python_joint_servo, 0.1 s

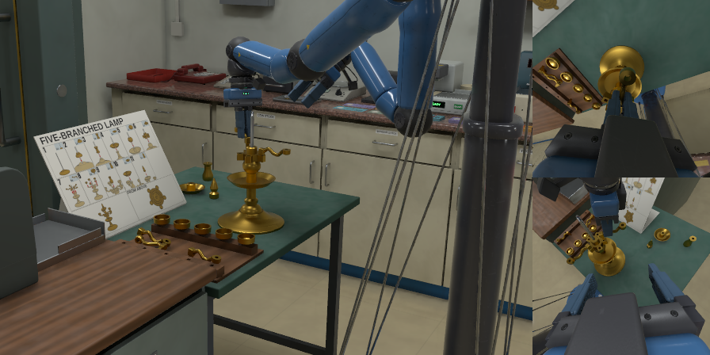R joints 45 -9 139 47 -110 -54, 384 -301 322, 58 39 -71, 56 -83 0, 94. L joints -43 51 44 -2 -105 -10, 511 -178 240, -10 15 -98, -79 -61 -1, 9. Torso joints 729. Base. Camera -34 1625 673, 25 -93 -28, -96 -26 2
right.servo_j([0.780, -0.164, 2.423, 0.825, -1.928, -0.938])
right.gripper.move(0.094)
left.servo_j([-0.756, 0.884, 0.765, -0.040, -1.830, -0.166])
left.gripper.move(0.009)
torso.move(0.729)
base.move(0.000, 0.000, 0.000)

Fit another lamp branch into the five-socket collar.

left.servo_j([-0.756, 0.886, 0.749, -0.040, -1.814, -0.165])
left.gripper.move(0.000)
